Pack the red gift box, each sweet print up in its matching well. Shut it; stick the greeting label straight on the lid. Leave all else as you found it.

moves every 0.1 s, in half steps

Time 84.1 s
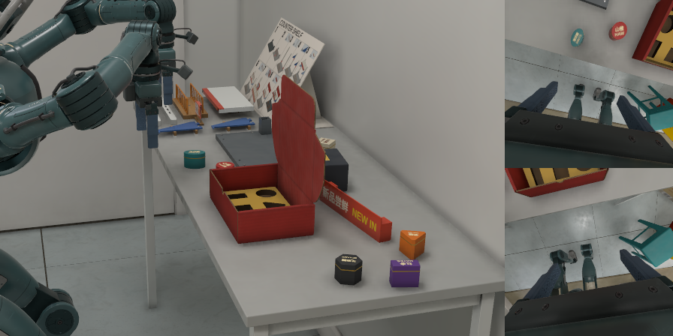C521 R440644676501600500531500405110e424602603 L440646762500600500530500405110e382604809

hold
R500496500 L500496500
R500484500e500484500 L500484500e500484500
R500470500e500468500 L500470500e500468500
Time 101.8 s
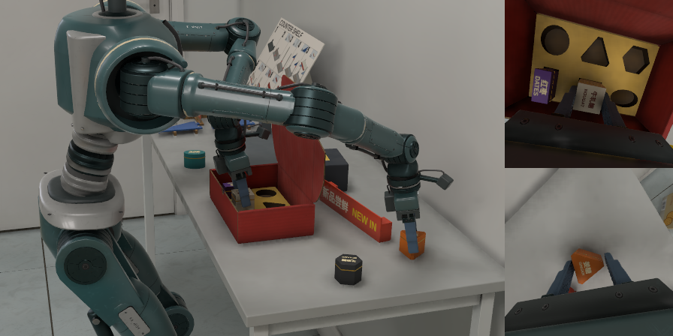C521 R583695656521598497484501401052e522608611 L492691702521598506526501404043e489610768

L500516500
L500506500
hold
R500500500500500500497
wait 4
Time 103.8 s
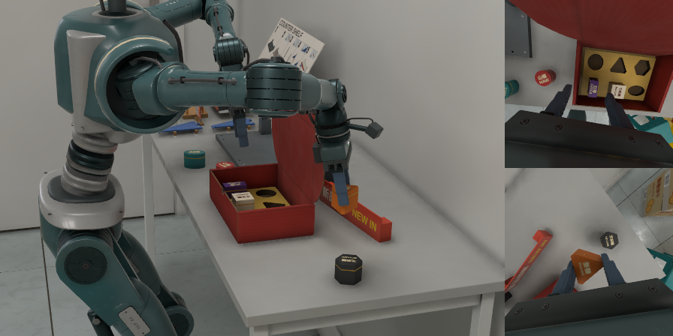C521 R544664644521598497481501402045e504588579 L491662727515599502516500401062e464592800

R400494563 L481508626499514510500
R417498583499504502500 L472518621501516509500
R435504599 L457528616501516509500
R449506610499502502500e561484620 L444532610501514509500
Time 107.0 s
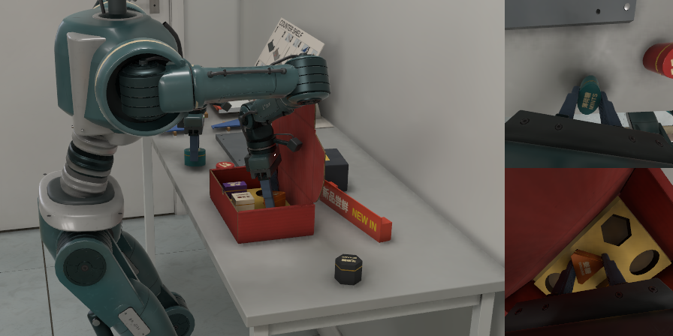C521 R509694706520598495475500403051e522603647 L459693784500600500499500400035e398607815

R500480500 L520442477500508500500
R501458498 L537432457500516500500
R502430494 L552434435500524500500
R502408486 L559444418499532502500
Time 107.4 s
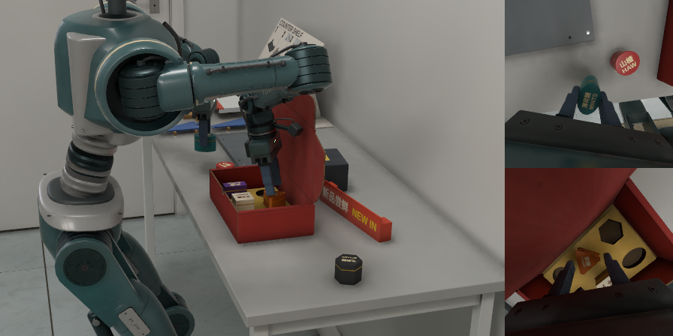C521 R509682705520598495475500403054e522598645 L468680774500600500485500401035e406606816

R507406458500498500500 L561452408499538502500
R512416428500498500519 L556456402498542499500
R516436404500498500500 L548462396498546499500
R517454392500496500500e486462378 L538466393500548500500e638476462
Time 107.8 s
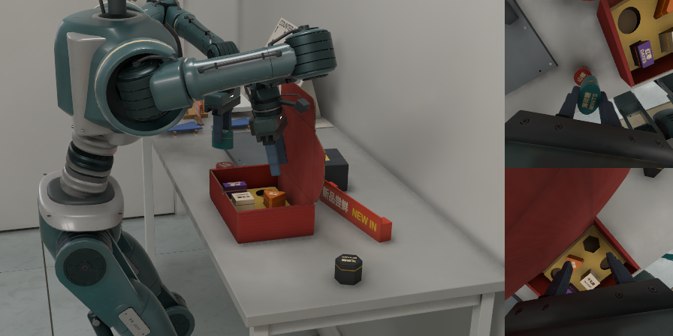C521 R512666689521598496477501403067e522586627 L479670752499600500454500411035e435602815

R518468384500494500500e474472370 L534472387500548500500e636474447
R519476380497494501500 L529476383498548499500e631478430
R527490381497496501500 L525482382498548499500e619488422
R540504387500496500500 L523488381498548499500e610492411
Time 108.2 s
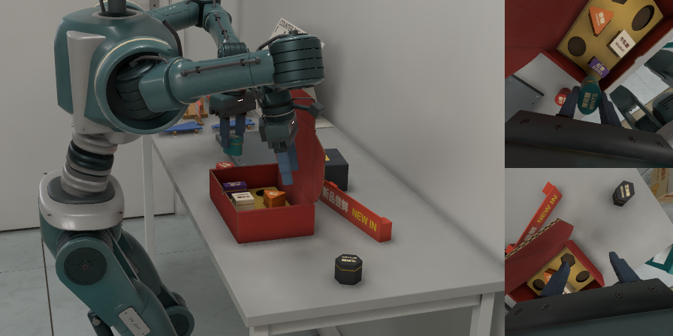C521 R518662663521598497481501402073e514582597 L485666727499600500425500434035e464597801

R552524395500494500500 L525498382498546499500e599500399
R562536402 L527504381498544499500e589502392
R567544408497498501500 L528516385498540499500
R569546413 L529524388498538499500
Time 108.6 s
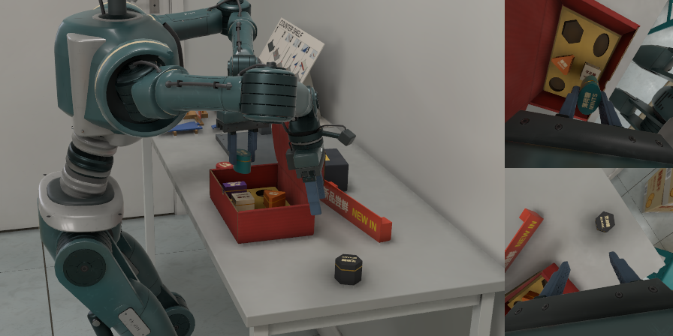C521 R532669642520598497483501401073e502591576 L492668701499600500408499461035e484598778

R569544421 L528532398498530499500
R562544429 L525538414499522497500
R547538446 L519548439
R527528467 L511552466
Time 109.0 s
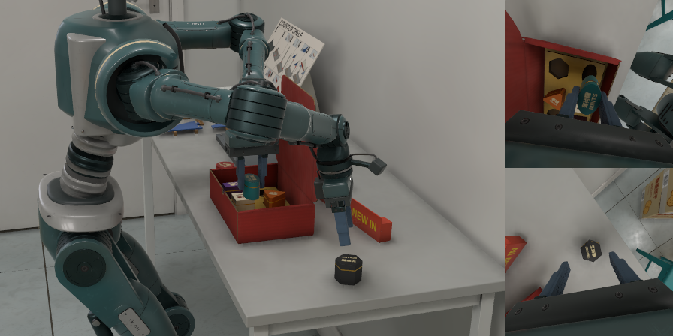C521 R544678629520598497484500401073e497596570 L496677684500600500403500474035e492605759

R513516485 L505552485500500500500
L501544496
L500526500e499508496
Re499502497
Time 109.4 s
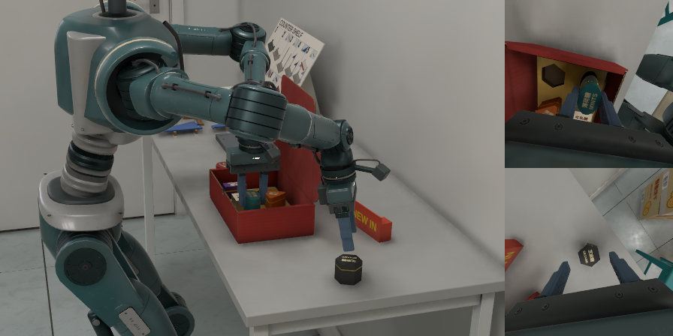C521 R545679628520598497484500401073e497597570 L497684683500600500403500474035e493610756

L499502502
R498502499500500500500
hold
R500498500
hold
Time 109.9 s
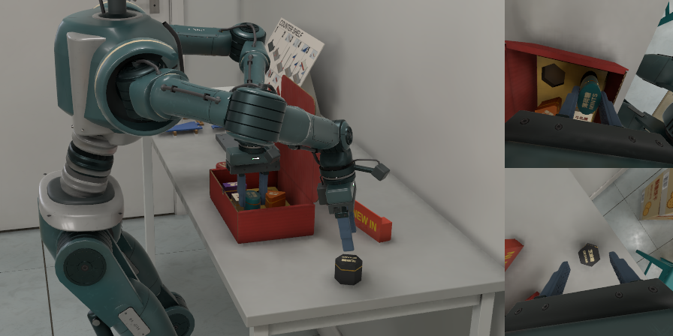C521 R545679628521598497484500401073e497598570 L497684683500600500403500474035e493610756

hold
hold
R501518503 L500510500
R503538503e512520508 L500520500
R504552501500502500500e512528508 L500526500
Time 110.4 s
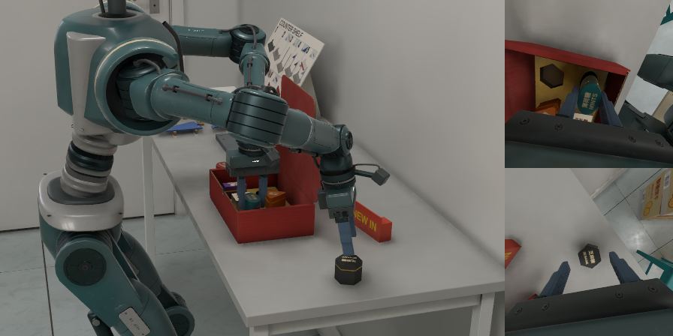C521 R545683628520598497484500401073e498600571 L497686684499600500404499474035e492611756

R502556501 L501524498499500497500
R500554500 L498526499
R500544500500500500471 L500522500
R498524499 L500522500
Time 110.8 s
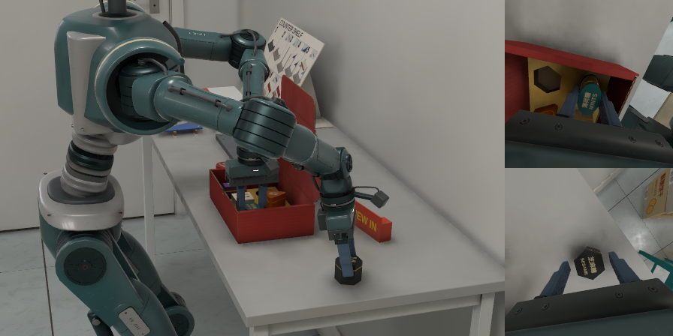C521 R546695628520598497483500401068e501604573 L497692683500600500404500474035e492614755

R500508500 L500520500
R500500500 L500512500
hold
hold
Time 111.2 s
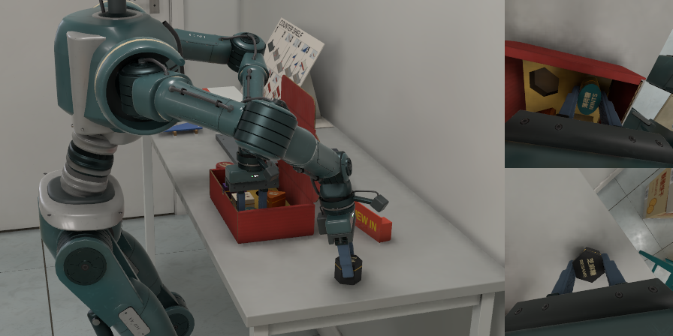C521 R546696628520598497483500401046e501604573 L497695683500600500404500474035e492616755

hold
R500498500500500500497 L500502500500500500509
hold
hold
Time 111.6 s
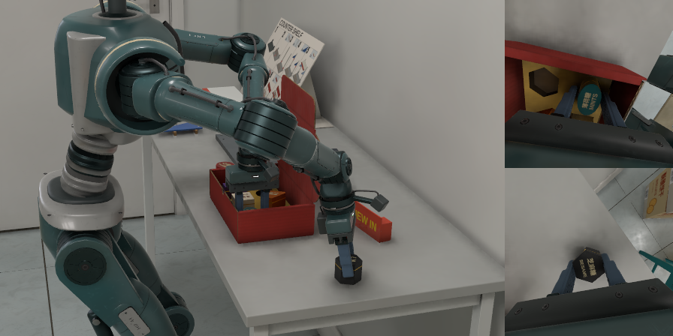C521 R546696628520598497483500401046e501604573 L497695683500600500404500474044e492616755

hold
L500488500
L500468500
L502442501500498500500e503460509
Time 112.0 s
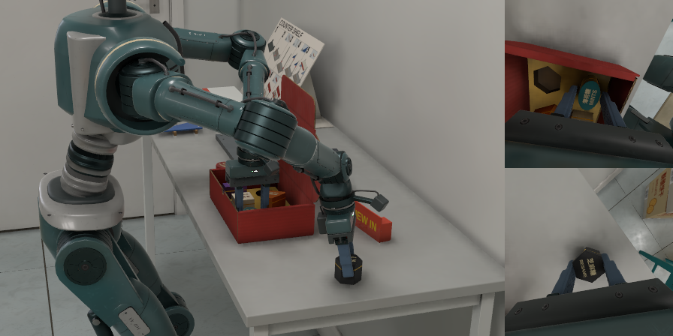C521 R546695628520598497483500401046e501604573 L497690683500600499404500474044e492614755

L501418504500492500500
L501404511500478500500
L500402519498460499500
R499490502 L501410530496448499530
